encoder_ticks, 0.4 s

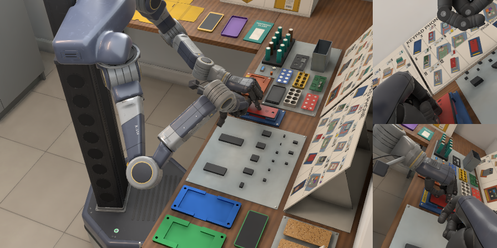R joints 65 53 -75 114 79 -83 -17, 381 -134 853, -12 8 -99, 49 87 1, 30, tips 16 15 107, 16 78 108, 7 43 75, -10 40 66, -22 40 59. L joints 61 32 -116 107 -38 -38 70, 478 -7 789, 58 -27 -76, -69 32 -64, 0, tips 21 -44 81, 16 -53 126, 6 -44 74, -10 -40 66, -22 -38 59. Torso joints 479. Base. Camera 439 -1351 1992, -11 72 -69, 99 10 -6
2784,2647,1196,3351,2948,1101,1853,30,16,15,107,16,78,108,7,43,75,-10,40,66,-22,40,59,2742,2408,724,3266,1612,1619,2845,0,21,-44,81,16,-53,126,6,-44,74,-10,-40,66,-22,-38,59,479,0,0,2048

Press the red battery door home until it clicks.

2780,2650,1198,3346,2951,1101,1852,30,15,16,108,15,78,108,7,43,74,-10,40,65,-21,40,58,2735,2397,730,3234,1604,1632,2851,0,21,-45,81,18,-46,124,6,-43,74,-10,-40,67,-22,-38,59,478,0,0,2048
